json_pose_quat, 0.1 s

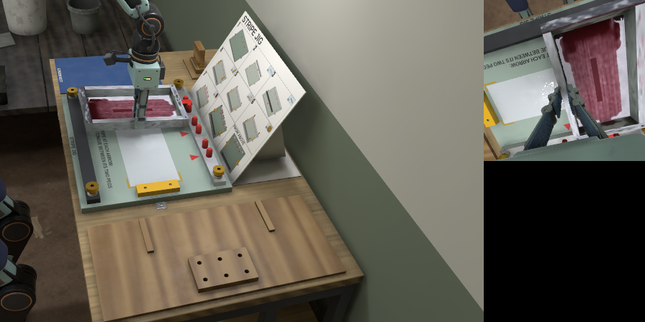R 472 1 65, -7 1 -100, -1 100 1, 15. Base. Camera 251 -1200 943, 31 71 -63, 94 -31 12
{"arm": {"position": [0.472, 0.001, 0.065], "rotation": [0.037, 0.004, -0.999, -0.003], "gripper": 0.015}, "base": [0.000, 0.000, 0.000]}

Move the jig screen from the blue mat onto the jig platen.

{"arm": {"position": [0.472, 0.001, 0.062], "rotation": [0.037, 0.004, -0.999, -0.006], "gripper": 0.000}}
